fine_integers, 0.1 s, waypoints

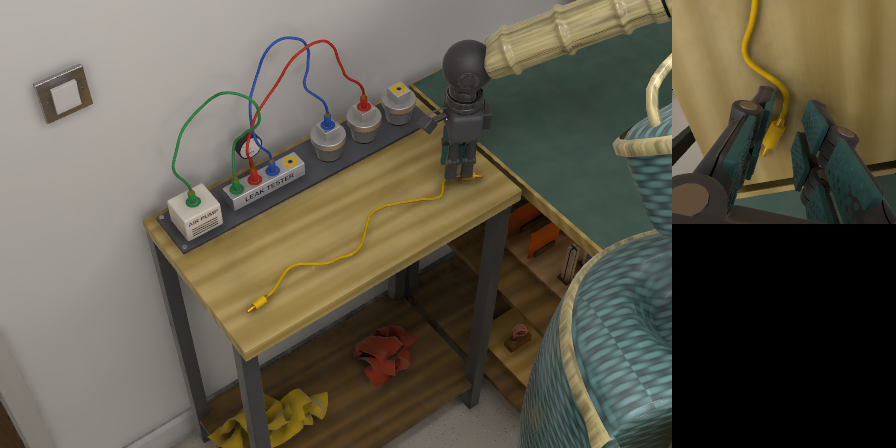R 722 -21 42, 0 1 -100, 98 -20 -1, 26. Camera -449 558 1389, 62 -18 -76, -31 -95 -2
72210,-2138,4197,-24198,-19805,-87,2600

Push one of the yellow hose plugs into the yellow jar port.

72247,-2145,3941,-24353,-19707,-196,2600
